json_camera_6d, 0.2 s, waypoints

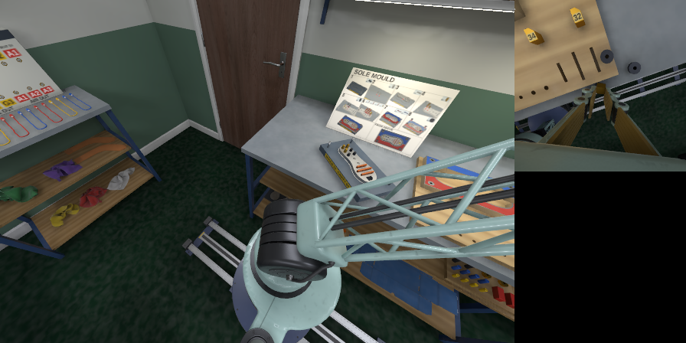R 864 354 435, 0 64 77, 47 68 -56, 21. Base. Camera 595, 0 -63 -77
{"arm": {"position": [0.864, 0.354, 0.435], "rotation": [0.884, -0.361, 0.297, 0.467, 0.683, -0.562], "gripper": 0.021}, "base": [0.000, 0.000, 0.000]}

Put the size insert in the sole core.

{"arm": {"position": [0.857, 0.330, 0.420], "rotation": [0.904, -0.330, 0.272, 0.428, 0.698, -0.574], "gripper": 0.000}, "base": [0.000, 0.000, 0.000]}
